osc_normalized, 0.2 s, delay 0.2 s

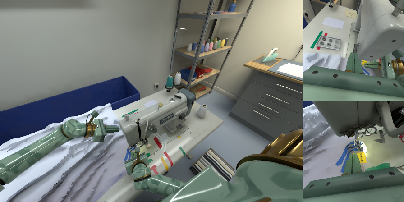R 396 -63 20, 77 -2 -64, -3 -100 -1, 2. L 505 -21 164, 1 -82 -58, -100 -5 5, 0. Base. Head -28 42. Camera 123 -40 673, 66 -35 -67, -47 -88 0

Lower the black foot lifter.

[-0.002, -0.005, -0.014, 0.000, 0.000, 0.000, 0.91, 0.000, 0.000, 0.000, 0.000, 0.000, 0.000, 0.91, 0.000, 0.000, 0.000, 0.000, 0.000]
